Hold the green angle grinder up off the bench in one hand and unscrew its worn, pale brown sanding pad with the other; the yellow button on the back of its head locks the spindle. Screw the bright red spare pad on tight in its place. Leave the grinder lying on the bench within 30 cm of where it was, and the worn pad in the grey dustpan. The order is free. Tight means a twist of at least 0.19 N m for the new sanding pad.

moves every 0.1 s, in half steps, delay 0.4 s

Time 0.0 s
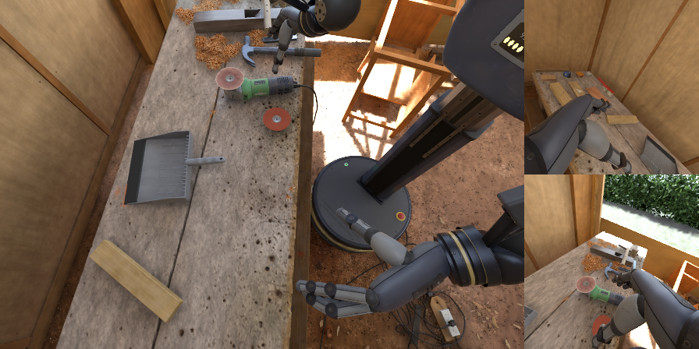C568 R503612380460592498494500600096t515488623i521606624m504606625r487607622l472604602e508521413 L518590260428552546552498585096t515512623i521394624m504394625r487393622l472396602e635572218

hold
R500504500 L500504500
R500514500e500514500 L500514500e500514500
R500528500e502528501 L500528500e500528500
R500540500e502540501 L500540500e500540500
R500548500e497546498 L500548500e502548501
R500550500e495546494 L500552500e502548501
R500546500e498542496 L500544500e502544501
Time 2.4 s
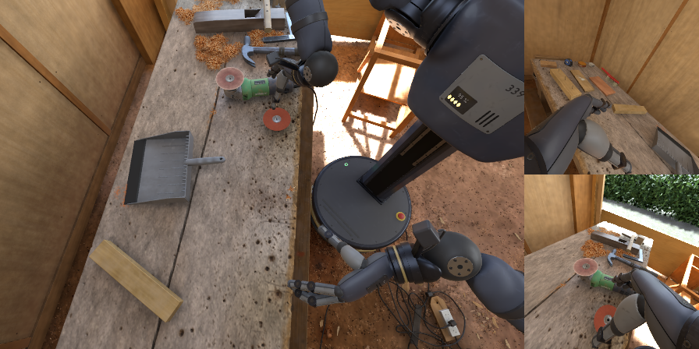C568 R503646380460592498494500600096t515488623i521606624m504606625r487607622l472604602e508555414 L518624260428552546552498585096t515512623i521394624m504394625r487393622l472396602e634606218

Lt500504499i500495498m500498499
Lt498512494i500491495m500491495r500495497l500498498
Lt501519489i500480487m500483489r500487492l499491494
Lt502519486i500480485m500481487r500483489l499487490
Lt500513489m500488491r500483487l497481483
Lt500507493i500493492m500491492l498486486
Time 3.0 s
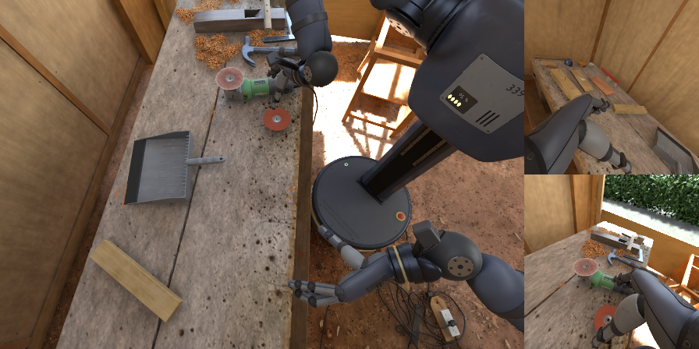C568 R503646380460592498494500600096t515488623i521606624m504606625r487607622l472604602e508555414 L518624260428552546552498585096t515514622i521392623m504393625r487393621l472396602e635606218

Lt497503497r500493494
Lt500501499r500496497l500497496
Lt500500499m500499499
Rt500496499i500505498m500502499r500501500
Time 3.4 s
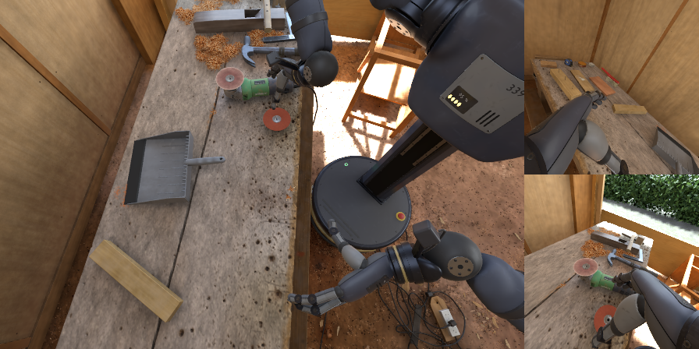C568 R503646380460592498494500600096t515488623i521606624m504606625r487607622l472604602e508555413 L518624260428552546552498585096t515535608i521372609m504374612r487374609l470380590e635606218

Rt499488494i500514493m500509495r500506497l500502498
Rt499481489i500521487m500516490r500510494l499508495
Rt502480485i500519486m500518487r500518487l498516487
Rm500514489r500518486l497519483
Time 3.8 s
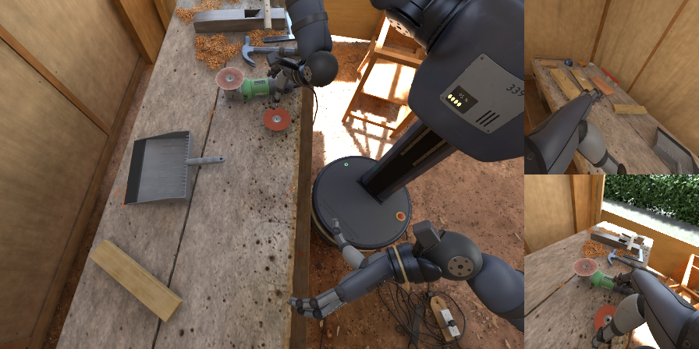C568 R503646380460592498494500600096t515488623i521606624m504606625r487607622l472604602e508555413 L518624260428552546552498585096t515536606i521371607m504370608r487369605l470376585e635606218

Rt500493493i500509491m500510492l498513487
Ri500503496r500507494l499507492
hold
hold
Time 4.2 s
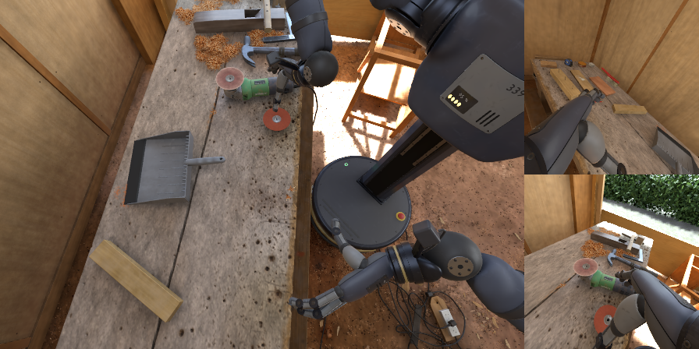C568 R503646380460592498494500600096t515467611i521626613m504623614r487621613l471615595e508555413 L518624260428552546552498585096t515536606i521371607m504370608r487369604l470376585e635606218

L497500500500502500500
L489502501500508503500
L476502505500514507500
L467504507500520510500
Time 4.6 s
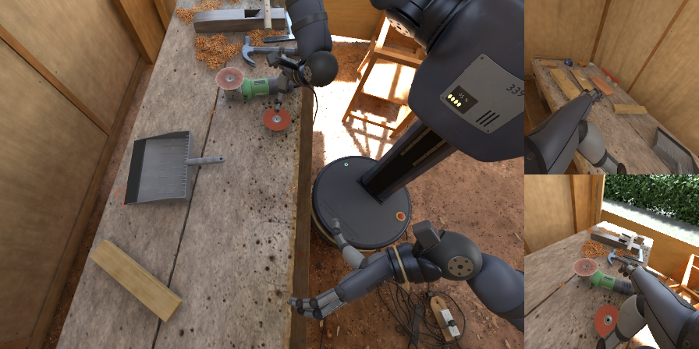C568 R503646380460592498494500600096t515463606i521630607m504630608r487631604l469625584e508555413 L518624260428552546552498585096t515536606i521371607m504370608r487369604l470376585e635606218

L461504508499524514500
L461502505498526519500e486520509
L460500502499526522500e487526510
L464498500498526526500
